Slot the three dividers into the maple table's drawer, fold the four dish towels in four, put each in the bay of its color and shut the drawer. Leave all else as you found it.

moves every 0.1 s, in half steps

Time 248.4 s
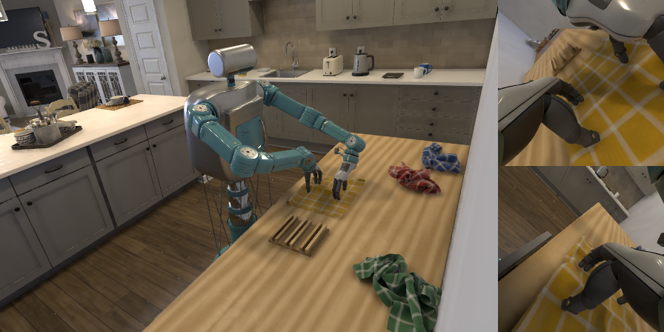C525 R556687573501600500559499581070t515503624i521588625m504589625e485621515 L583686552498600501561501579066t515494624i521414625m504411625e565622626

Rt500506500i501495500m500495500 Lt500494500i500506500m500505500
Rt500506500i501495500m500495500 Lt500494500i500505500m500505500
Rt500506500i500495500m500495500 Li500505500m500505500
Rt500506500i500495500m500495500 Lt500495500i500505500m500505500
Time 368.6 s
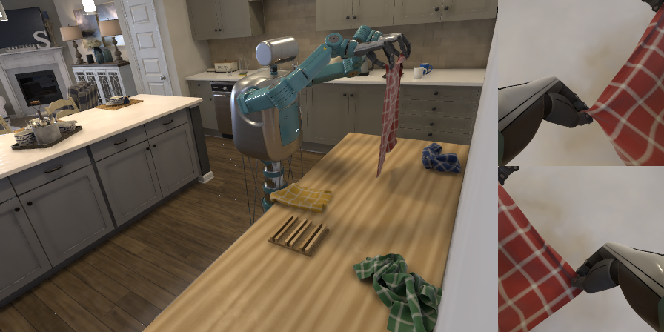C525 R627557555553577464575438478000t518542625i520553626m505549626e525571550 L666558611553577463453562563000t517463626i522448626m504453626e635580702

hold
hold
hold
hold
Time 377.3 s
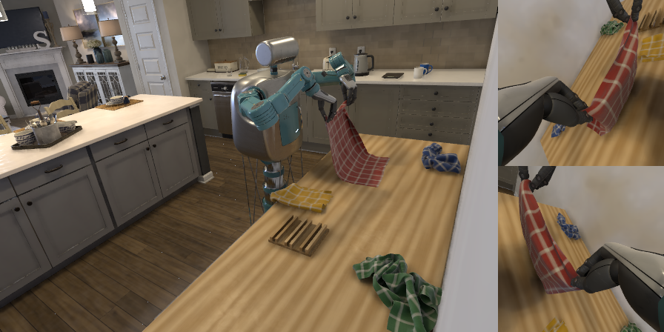C525 R577613590501600500599499489000t518542624i520553626m505549626e506587540 L616614646500600500455500589000t518461626i522447626m505453626e635597726

hold
hold
hold
hold
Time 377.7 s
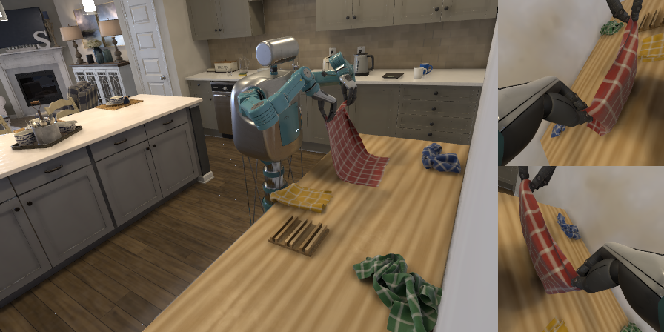C525 R577613590501600500599499489000t518542624i520553626m505549626e506587540 L616613646500600500455500589000t518461626i522447626m505453626e635597726

hold
R502504500 L502506502500498500500
R506512499500502502500 L503512504500494500500
R514522499500504502500e508506500 L505520505500488500500
R520528500500506500500e513508502 L507528507500482500500
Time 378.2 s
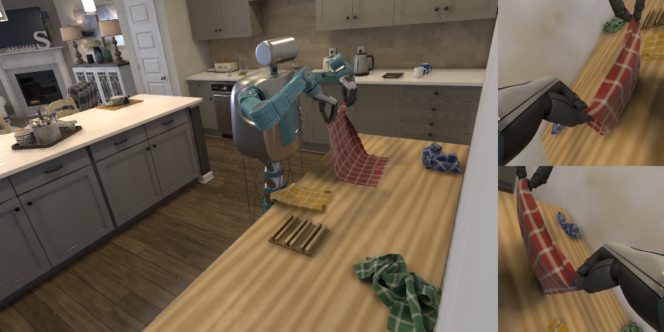C525 R578615590500600500599500488000t518542624i520553626m505549626e507587540 L616615646500600500452500588000t518461626i522447626m505453626e635598727

R522534500500506500500e515512503 L510534508500480500500
R522536500500508500500 L510536508500478500500
R522536500500508500500 L512536508500478500500
R524536499500508500500 L511536506500478500500
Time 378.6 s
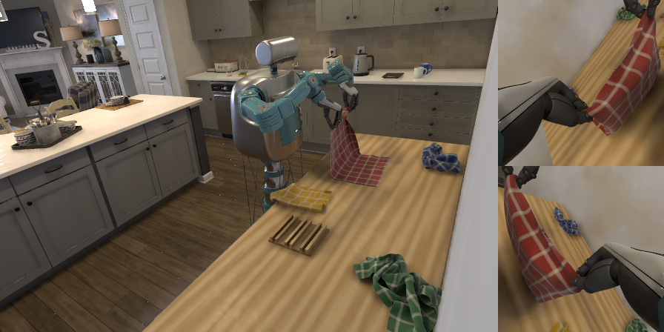C525 R583623590500600500598500482000t518542624i520553626m505549626e511590541 L619623648500600500438500578000t518461626i522448626m505453626e634601729

R524532497500508500500 L513534504502476500500
R522532496500508500500 L515532501502476500500
R521530494500508500500 L516530497500476500500
R523530494500508500500 L515528495500476500500
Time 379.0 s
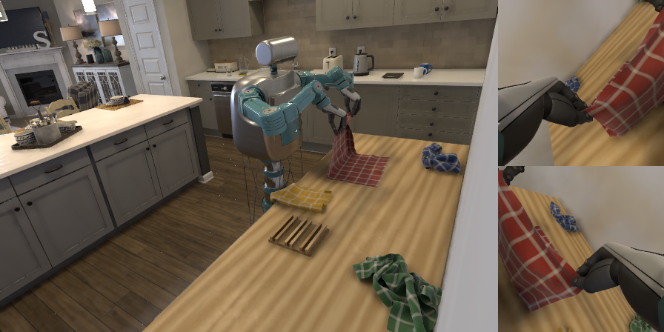C525 R588630589499600500597501476000t518542624i520553626m505549626e515594542 L622630648500600501425499566000t518461626i522448626m505453626e634605727

R523528492500508500500 L517528495502476502500e503508483
R520526490500508502500 L519528492502476502500
R520526488500508502500 L520526490502476500500
R520524488500508502500 L520524488502474500500
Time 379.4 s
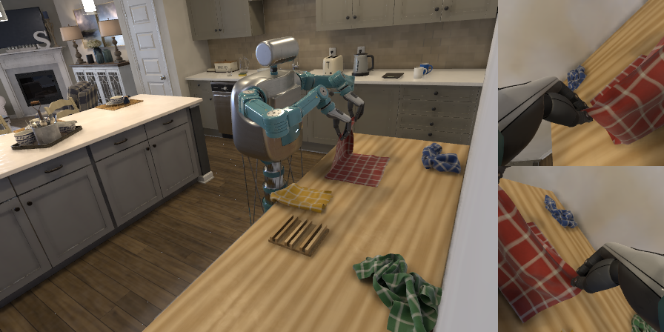C525 R593636587498600501595502470000t518542624i520553626m505549626e518597543 L626636647499600502415498552000t518461626i522448626m505453626e634607723

R520524488500508502500 L520524488502474502500e504502479
R520524488500508502500 L520524488500476502500e503492481
R520526488502508502500 L522524488500476500500e502494479
R522524488502508500500 L520524488502474500500e504496477
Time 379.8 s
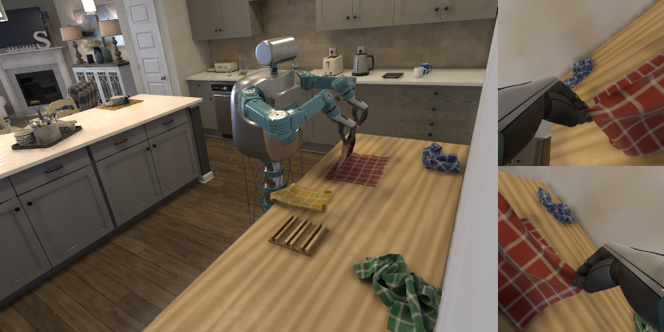C525 R597640585497600501594504465000t518543624i520554626m505549626e520600545 L629641644497600502407496537000t518461626i522448626m505453626e635607718

R520524488500508500500 L520524488502476502500e504490477
R518522488500508502500 L519522490500478502500e503488481
R513516491500506502500 L513516493500484500500e504486487
R507510497500504500500 L509510496500490500500e502488491
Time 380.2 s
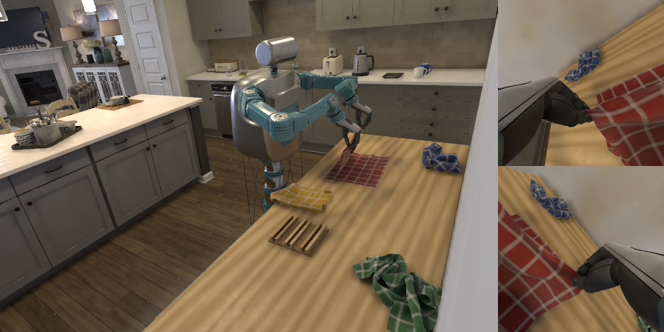C525 R601645582496600503592505460000t518543624i520554626m505548626e522602546 L633646642496600503402495520000t518461626i522448626m505453626e636605714

R504504497 Le501494496
L502500500500498500500
hold
hold
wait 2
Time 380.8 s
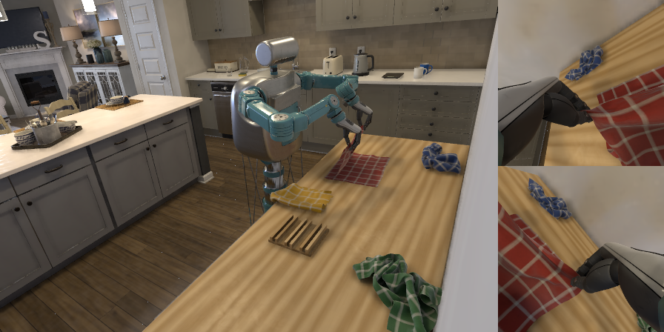C525 R602646582496600503591505459000t518543624i520554626m505548626e523602546 L634646641496600503402495517000t518461626i522448626m505453626e636604714

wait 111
R504506499 L504506499
R507512497500502502500 L507512497500500502500
R515522493501502504500 L515522495503500504500
R523528492503502504500 L521528492503500504500
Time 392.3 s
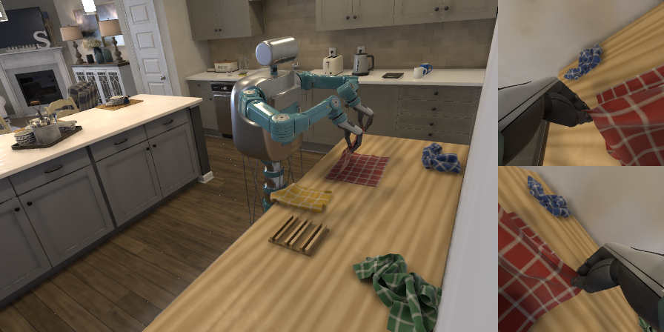C525 R603649581495600503591506458000t518543624i520554626m505548626e524604547 L636649641494600504402494517000t518461626i522448626m505453626e636605713

R527534491503502504500 L524534489503500504500
R526536489501502504500 L526536489503500504500
R526536489501502506500e519508513 L527536491503500506500
R526536489503504506500e519506513 L527536491
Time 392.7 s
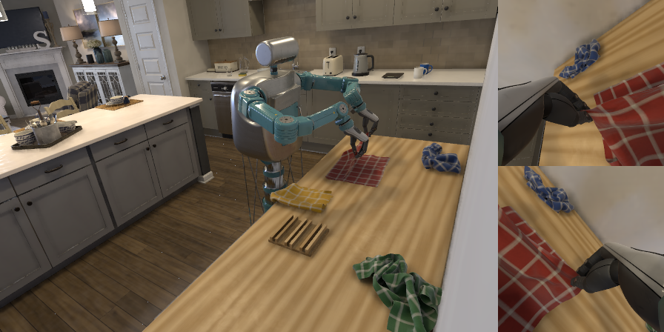C525 R609656579491599505590510457000t518543624i520554626m505548626e528606549 L641656639491599506402490517000t518461626i522448626m505453626e635608712

R528534488503504504500 L526536489501500504500
R526536489503502504500 L524536489503500506500
R526536489503502506500 L526536489503500506500
R524538487503504507500 L526538489503502507500
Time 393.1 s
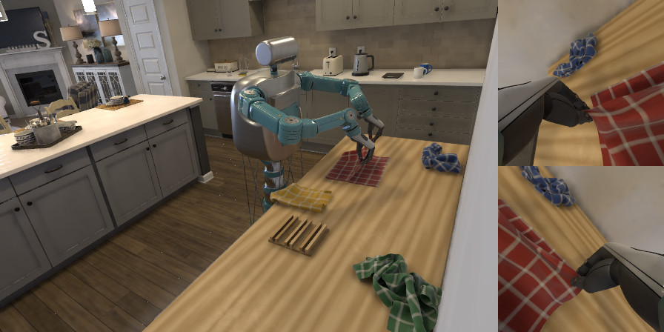C525 R614664577487599508588515455000t518543624i520554626m505548626e532609553 L647664636487599508402486517000t518461626i522448626m505453626e634610710

R524538487503504507500 L524538487503502507500
R524538485504504509500 L524536487503502507500
R524538485504504509500 L524538485504504509500
R524538485504504509500 L524538485504504511500e496506476
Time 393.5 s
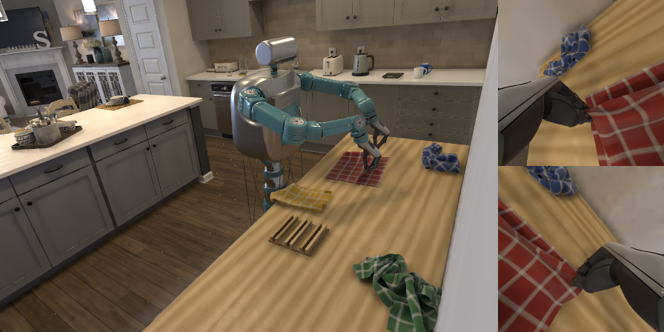C525 R619672574481597511586522453000t518543624i520554626m505548626e538612558 L652672633481597512404479518000t518461626i522448626m505453626e633613706

R523538483504504509500 L522538486504506509500e495506474
R521536482503502507500 L521536484503506507500e493508473
R517536483503502507500 L519538484501506508500
R515534483503502506500 L517534483501506506500
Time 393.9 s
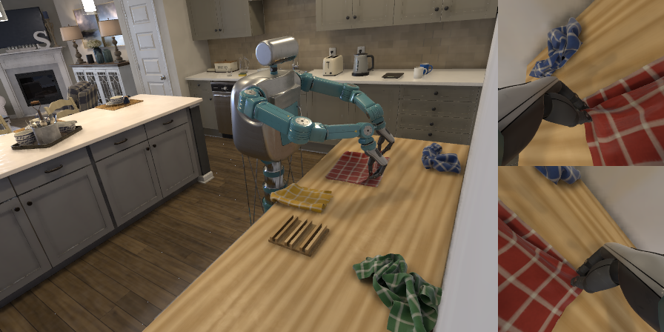C525 R623680570474596515583530452000t518543624i520554626m505548626e544614565 L656680630474595515407471522000t518461626i522448626m505453626e632615700

R512526488 L512526488501506504500
R508516490500500500500 L507516493498504502500
R503508495
L502502498
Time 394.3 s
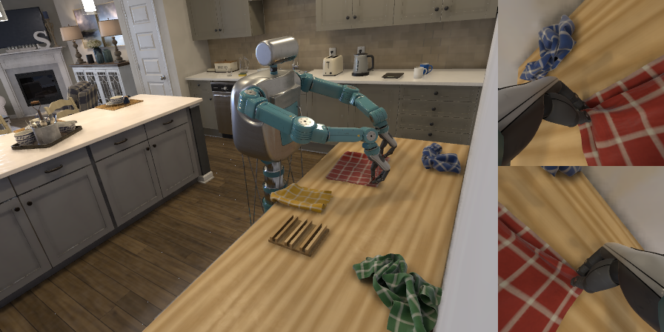C525 R625684568473595516582531453000t518543624i520554626m505548626e546616568 L657684628472595516408469524000t518461626i522448626m505453626e631617697

R500500500
L500500500
hold
hold
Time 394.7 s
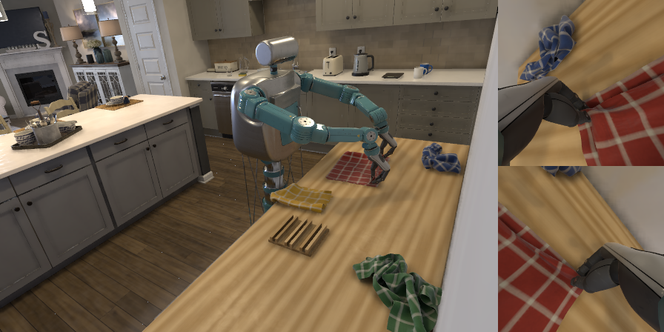C525 R625684568473595516582531452000t518543624i520554626m505548626e546616568 L658684628472595516408469524000t518461626i522448626m505453626e631617697

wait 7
Ri500483493m500491495 L500498500t499479492
R500498500t499512495i500490496m500498497 L500496500t498487495i498508497m499500498
Rt497495499i500504499m500509499 L500496500t497502498i499494500m499488500
R500498500t496484500i499513499m500518502 L500496500t497513499i499486500m499483500
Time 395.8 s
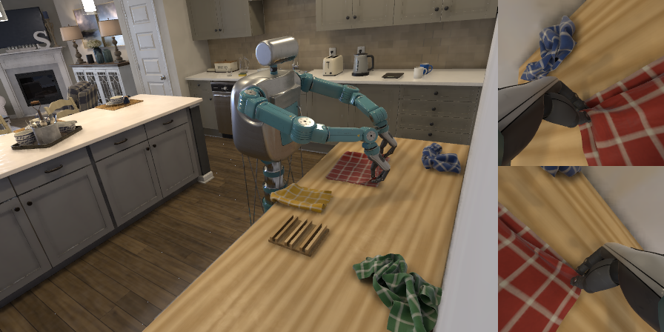C525 R625684568473595516582531452000t519543624i521555626m504547623e546616568 L658684628472595516408469524000t517461625i521446627m504449625e631616697

R500498500t496481500i500514499m500522502 Lt498515499i500485500m500485500
Li500487499m500488500
Rt499494500i500505500 Lt500505500i500495499m500494500
Ri500501500m500502500 Li500499499
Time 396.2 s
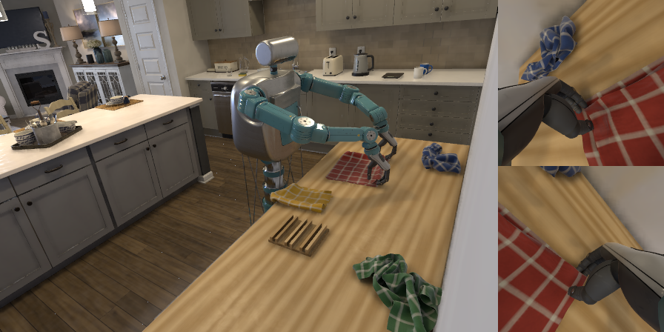C525 R625683568473595516582531452029t515525624i521569625m504569625e546616568 L658683628472595516408469524029t515475624i521431626m504432625e631616697

hold
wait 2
R502496498 L502496498
R506492497 L506492497
R511484494 L511484496
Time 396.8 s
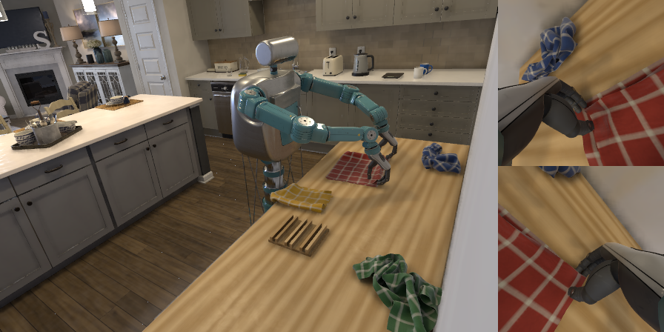C525 R626683568473595516582531452029t515525624i521569625m504569625e547615568 L658683628472595516408469524029t515475624i521432625m504432626e631616697

R515478493 L518480497
R515474493500496500500 L518476497500504498500
R509474496500494498500 L513476495498508498500
R502474502499490494500 L507476497495514497500
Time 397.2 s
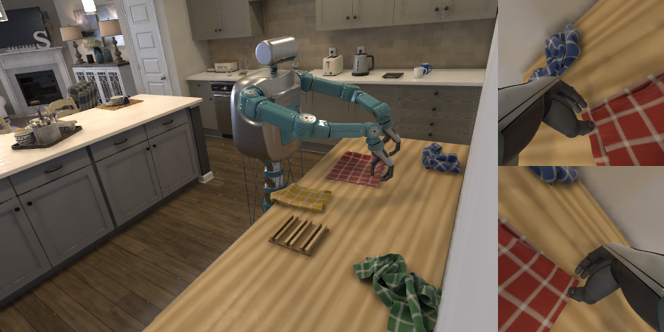C525 R628678567473595515583531454029t515525624i521569625m504569625e549613569 L661678627473595516408470526029t515475624i521432625m504431626e631614696

R497476507498484490500 L500476498493520495500
R490476512498480488500 L494476499490524492500
R485478515498478488500 L492478500490528492500
R483478517498476488500e467492464 L490478500490530492500
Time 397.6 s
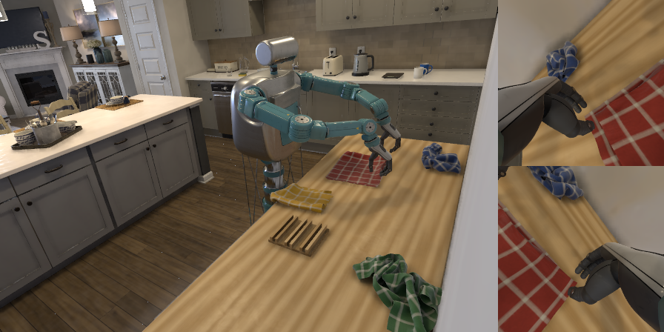C525 R627673569479597510591523466029t515525624i521569625m504569625e543612562 L661673626481597514413477544029t515475624i521432625m504431626e633612702

R483478519498476488500 L488478500490530492500
R483478519498476488500 L488478500490530492500e507488535
R483480517498476488500 L488480500490530492500
R483480516497476486500 L490478500488530492500
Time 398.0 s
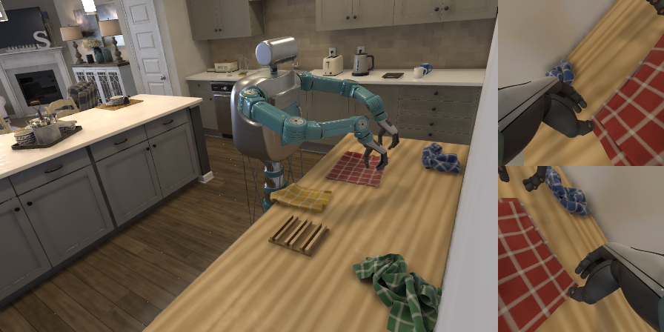C525 R624668573487599504598513482029t515525624i521569625m504569625e536611556 L659668626491599510425486564029t515475624i521432625m504431626e634610710

R483480517497476486500 L490480500489532494500
R481480520498474488500 L490480502491532494500
R483480519500474490500 L488480500491530494500
R481482520500474492500 L487482498491530494500
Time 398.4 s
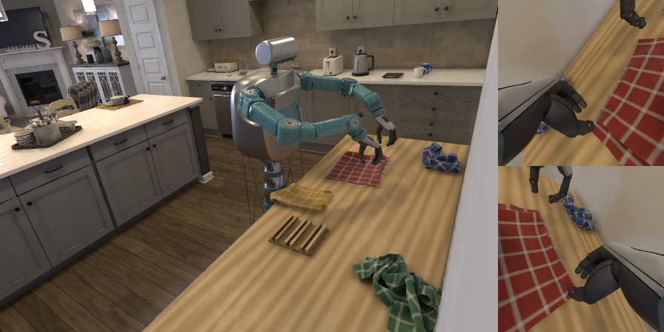C525 R620664577496600501600504501029t515525624i521569625m504569625e529611551 L657664626497600504441496581029t515475624i521432625m504431626e634609717

R480484522499474492500 L485484497493532495500
R479486528499474494500 L484486493496532499500
R479490530500474498500 L482488491498532500500
R478492533500472500500 L482492491500532500500
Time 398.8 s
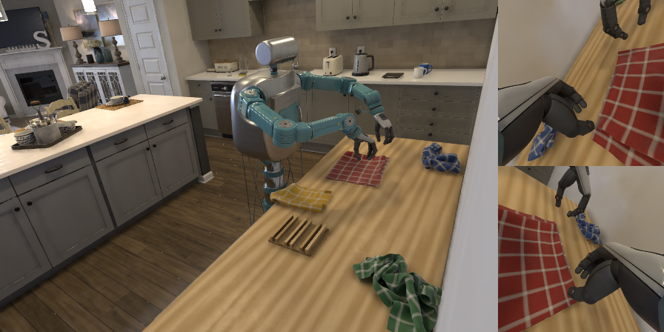C525 R616661582501600500598500520029t515525624i521569625m504569625e526611549 L653661625500600500462500592029t515475624i521432625m504431626e635608719

R478492535500470502500 L482492491500534500500
R478490535502472502500e497490496 L480492490500534500500e503490493
R478490535502472500500e497490496 L480492490500532500500
R476492533500472500500 L480492490500532500500
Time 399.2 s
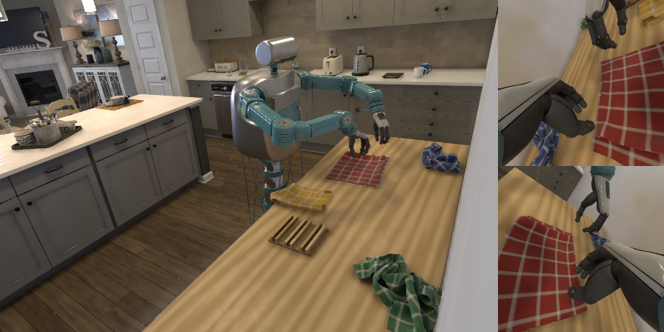C525 R611659590501600500591499540029t515525624i521569625m504569625e524609548 L649659623501600500485500599029t515475624i521432625m504431626e635607718

R476494535500472502500 L480492490500534500500
R478494533500472502500 L482492491500532500500
R479492530500474500500 L484494493500528502500
R484494523500482500500 L487496494500522502500
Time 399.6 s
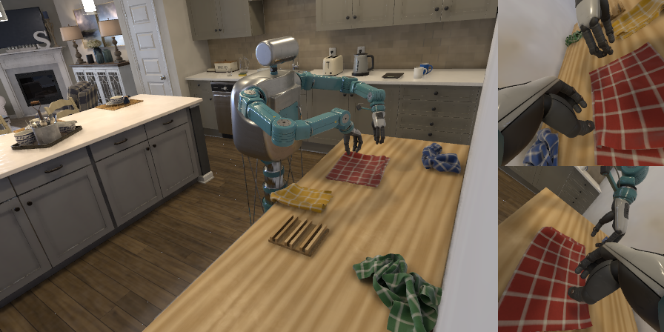C525 R607657597500600500581500558029t515525624i521569625m504569625e524609548 L645657621500600500509500600029t515475624i521432625m504431626e635607715

R490496514500488500500 L491496496500514500500
R495498507 L495498497500506500500
R498500502
hold
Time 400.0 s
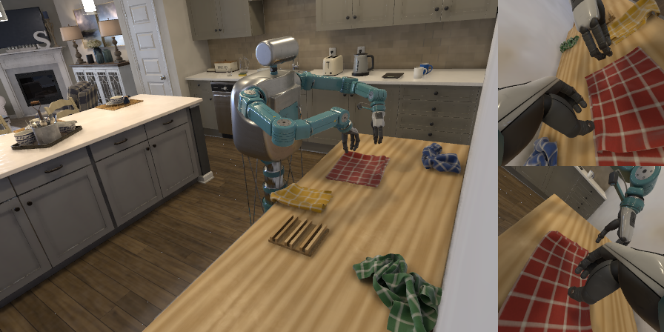C525 R605657599501600500578500562029t515525624i521569625m504569625e525609548 L644657620500600500515500599029t515475624i521432625m504431626e635607713

hold
R501504504500498502500t500494500i500506500m500506500 L500504498500502500500t500505500i500495500m500495500
R501506508500496502500t500489500i500511500m500511500 L497508494500504500500t500511500i500489500m500489500
R501512514500494500500t500484500i500516500m500515500 L494512489500508500500t500516500i500484500m500485500
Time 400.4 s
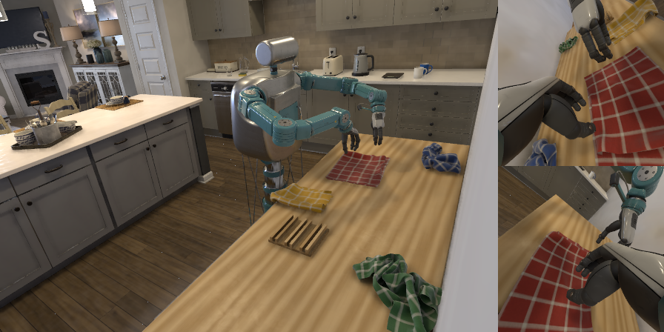C525 R605658600500600500577500564044t515518624i521577626m504577626e525609549 L643658619500600500517500599043t515482625i521424625m504424626e635608713

R502518520500492498500t500482500i500517500m500517500 L493516485500512500500t500518500i500483500m500483500
R503520524500490500500t500485500i500514500m500514500 L492520481500514500500t500515500i500486500m500485500
R503522526500488500500 L492522481500514500500i500491500
R501522528500488500500 L490522480500514500500
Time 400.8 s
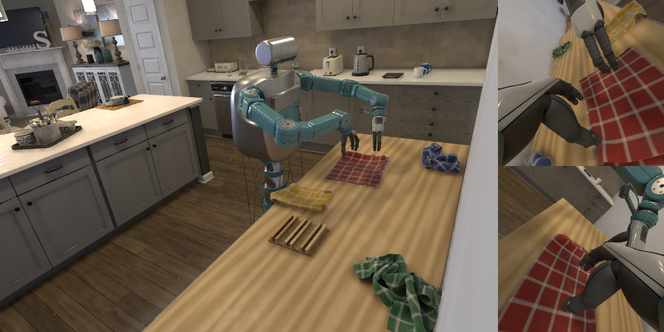C525 R606662605500600500572500570076t515501624i521593626m504592626e528612551 L642662616500600500527500596077t515499625i521407625m504407626e634610708

R501522526500490500500 L490522480500514500500
R503522526502490500500 L490522480500514500500
R503522526500488500500 L490522480500514498500
R501522528500488500500 L490522480500514498500
